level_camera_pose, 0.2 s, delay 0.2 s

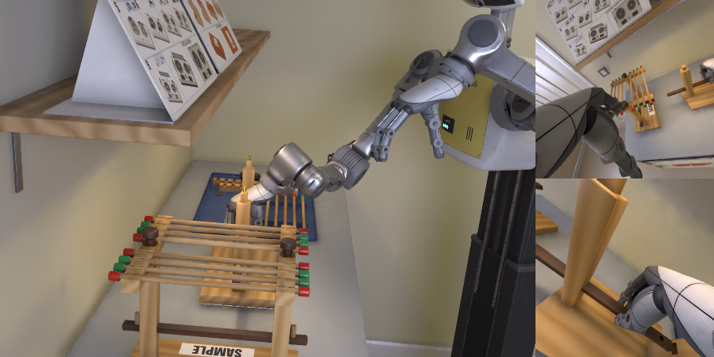R -22 637 1446, 0 100 -1, -100 0 0, 12, tips 16 34 135, 24 63 135, 5 62 135, -11 43 71. L 276 295 1110, 0 100 0, 96 0 28, 104, tips 9 10 133, 25 -112 135, 6 -113 135, -11 -113 131. Base. Camera 755, 2 31 95, 100 -6 0
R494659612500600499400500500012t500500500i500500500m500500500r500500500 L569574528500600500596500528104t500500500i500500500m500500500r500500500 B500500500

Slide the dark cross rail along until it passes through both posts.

R494659612500600499400500500000t504522493i499491497m501489495
